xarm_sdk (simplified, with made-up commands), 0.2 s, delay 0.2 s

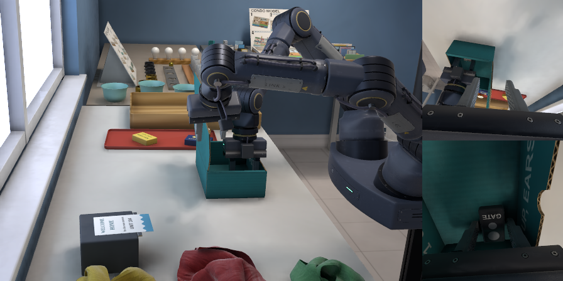R 488 70 20, 0 14 -99, -100 0 0, 49. L 605 208 206, -5 -56 -82, 100 2 -8, 45. Base. Camera 792 1366 596, -15 -93 -33, -99 15 4
right.set_servo_cartesian([488.3, 69.7, 20.3, 179.7, 8.0, -90.3])
right.set_gripper_position(380)
left.set_servo_cartesian([605.0, 207.7, 205.5, -174.4, 34.1, 94.5])
left.set_gripper_position(348)
base.move(0.0, 0.0, 0.0)

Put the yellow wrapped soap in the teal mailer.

right.set_servo_cartesian([488.8, 69.5, 58.1, 179.7, 8.0, -90.3])
left.set_servo_cartesian([605.0, 207.9, 205.5, -174.4, 34.0, 94.5])
base.move(-0.2, 0.1, 0.0)
